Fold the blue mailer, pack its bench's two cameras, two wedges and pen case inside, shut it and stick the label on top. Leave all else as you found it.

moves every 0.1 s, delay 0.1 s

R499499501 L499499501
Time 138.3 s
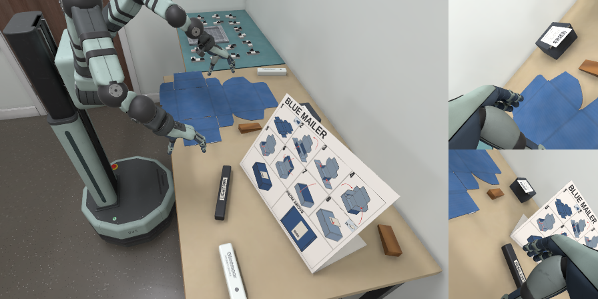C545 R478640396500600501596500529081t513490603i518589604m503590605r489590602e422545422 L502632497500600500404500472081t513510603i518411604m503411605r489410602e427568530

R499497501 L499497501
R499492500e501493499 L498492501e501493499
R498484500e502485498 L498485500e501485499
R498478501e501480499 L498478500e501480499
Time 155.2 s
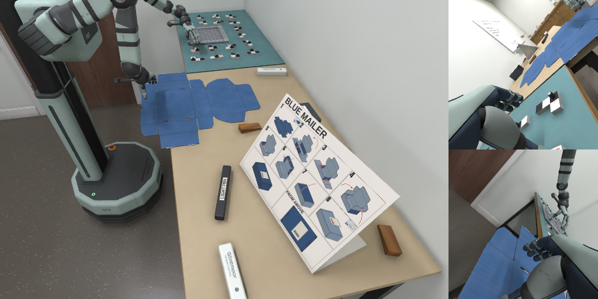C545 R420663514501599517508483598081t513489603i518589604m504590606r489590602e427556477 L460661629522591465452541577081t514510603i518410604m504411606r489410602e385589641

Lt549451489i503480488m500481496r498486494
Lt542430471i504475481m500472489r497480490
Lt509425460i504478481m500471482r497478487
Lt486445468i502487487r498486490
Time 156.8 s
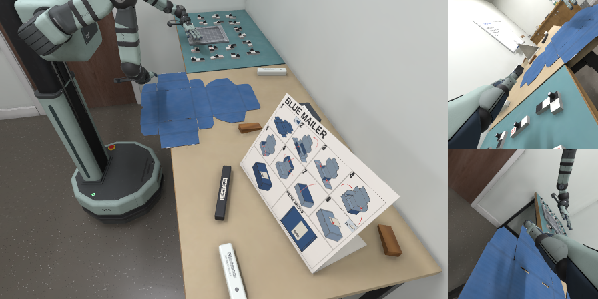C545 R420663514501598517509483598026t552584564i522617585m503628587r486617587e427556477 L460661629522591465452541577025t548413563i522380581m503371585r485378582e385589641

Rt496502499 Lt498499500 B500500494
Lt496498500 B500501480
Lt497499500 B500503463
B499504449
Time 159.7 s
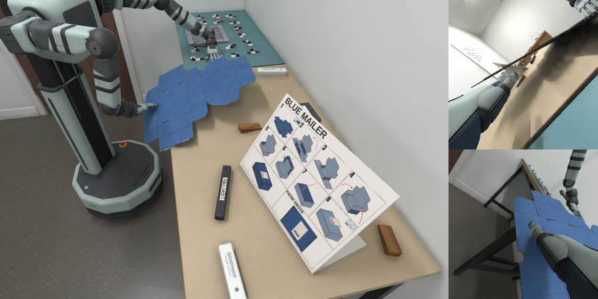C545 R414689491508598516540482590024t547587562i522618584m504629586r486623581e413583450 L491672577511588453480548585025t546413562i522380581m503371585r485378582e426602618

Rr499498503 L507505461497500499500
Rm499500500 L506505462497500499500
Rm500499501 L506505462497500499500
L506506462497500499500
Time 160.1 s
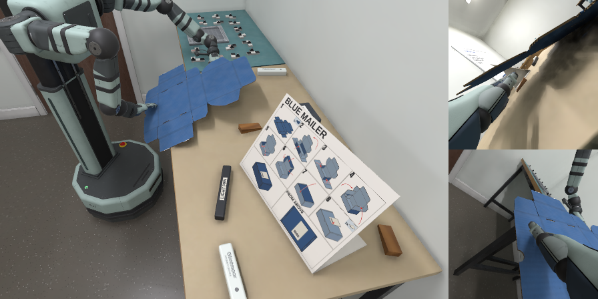C545 R414688491508598516540482590025t547587562i522619584m504630585r486622581e413583450 L494674561512586450481552583025t546413562i522380581m503371585r485378582e430605611

Rr498497503 L506507462497500499500
R499499499 L505506465498500499500
R499492499 L503503479
R499484499r498499501 L500499493
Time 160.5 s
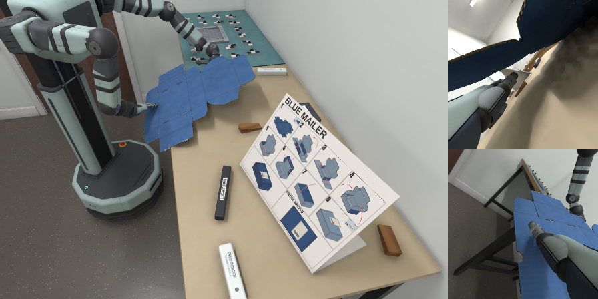C545 R414688491508598516540482590024t547587562i522619584m504629586r485621583e413583450 L497678544512583446482555581025t546413562i522380581m503371585r485378582e434610602

R499480500
R499480501500501500500r500501499
R501482505501507500500r501501498
R503484510502514499500
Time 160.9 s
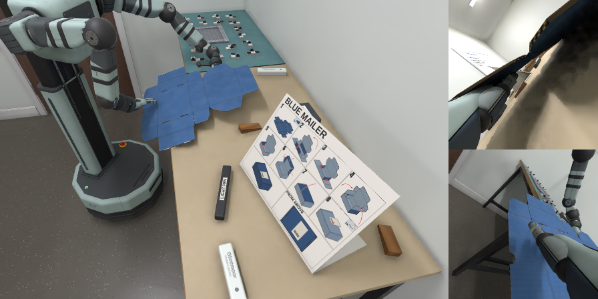C545 R414681491508598516541482590024t547587562i522619584m504629586r484620583e413575451 L498678543512583446482556581025t546413562i522380581m503371585r485378582e434610601

R506486515502517498500r501501499 L499499499
R508489518502517498500
R508493517502517498500e502503512
R507498514502517497500
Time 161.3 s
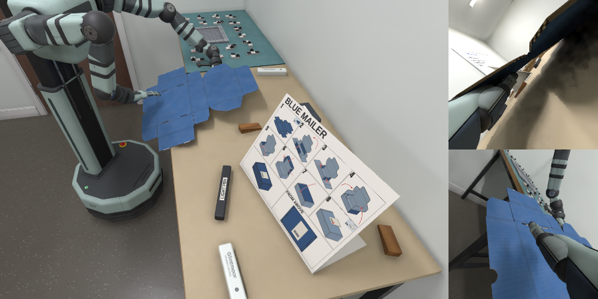C545 R417675497513598516560479577024t547587562i522619584m504629586r485622582e413572453 L498678542513583446482556581025t546413562i522380581m503371585r485378582e434611601

R507501514502516496500
R509503516503516496500i500500499
R510504518503517496500e503517506
R511504519502517496500e502516502
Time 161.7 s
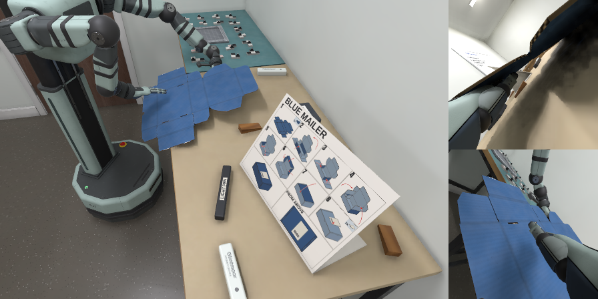C545 R422675504521597515577474559024t547587562i522619584m504629586r485622582e414577457 L498678542513583446482555581025t546413562i522380581m503371585r485378582e435611601

R511503519502516496500i500501499e501519494
R510503520502516496500i500501499
R510503519502516496500
R511503517502516496500i500501498
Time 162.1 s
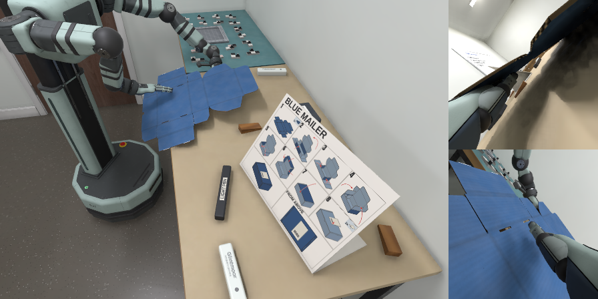C545 R427676513530595512587468536024t547587562i522618585m504629586r485622582e414587454 L498678543513583446482556581025t546413562i522380581m503371585r485378582e434611601

R506509510501511497500
R501515504501505498500
R499517502501502499500i500501499
R499518502500501499500i501504495
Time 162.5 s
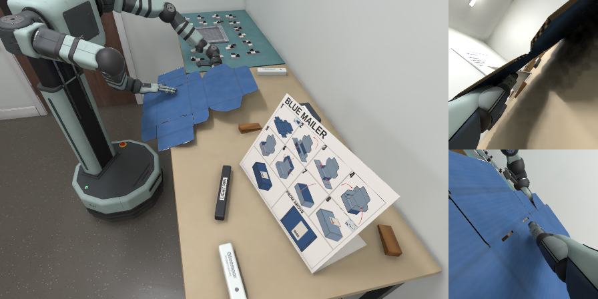C545 R431680517536593508591463520023t547587562i522617586m504629586r485622582e412600455 L498678542513583446482555581025t546413562i522380581m503371585r485378582e434611601

R499518501500502499500m500500499
R498518501i501501498m500499501
R498514500r500499501 Lt501500500
R498509500499500502500i501497503m499497504r500497504
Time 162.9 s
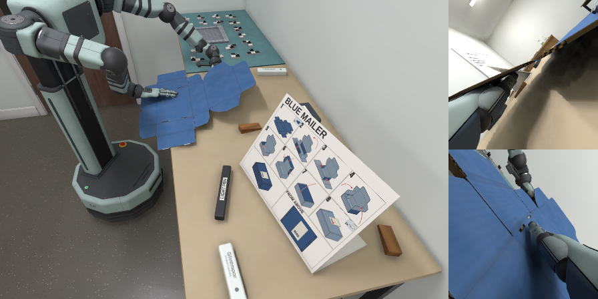C545 R431687518539592508590460517028t547587562i522623579m504632581r485624579e412603462 L497678542513583446482555581025t546413563i522380581m503371585r485378582e434611601

R498506499i502496504r500496505 Lt500499499
Rt501500500i502496504m500495506r500495506
Rt500500501i502495504m500495507r500494506 L498496499t500499498
Ri502495504m500494507r500494507 L491485498505503501500t501499498
